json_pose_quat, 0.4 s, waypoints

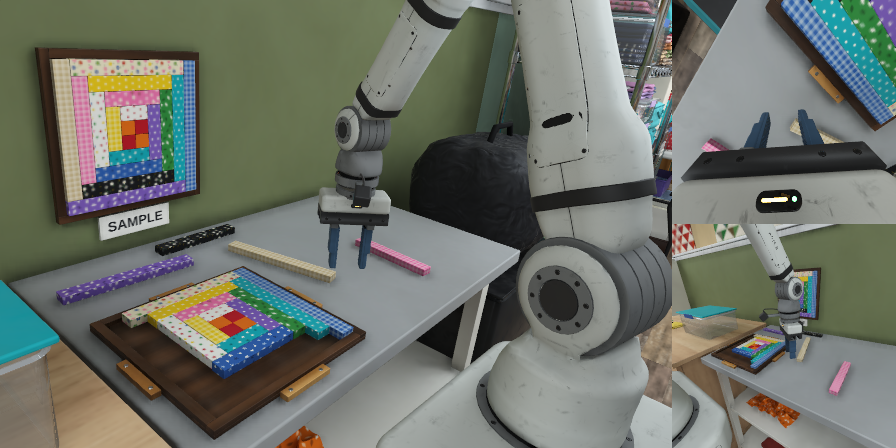R 446 -80 63, 0 1 -100, 62 78 0, 40. Base. Camera -43 513 434, 61 -70 -37, -72 -69 9
{"arm": {"position": [0.446, -0.080, 0.063], "rotation": [0.003, -0.329, -0.944, -0.002], "gripper": 0.040}, "base": [0.000, 0.000, 0.000]}

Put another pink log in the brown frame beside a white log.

{"arm": {"position": [0.473, -0.215, 0.053], "rotation": [-0.001, -0.099, -0.995, 0.002]}}
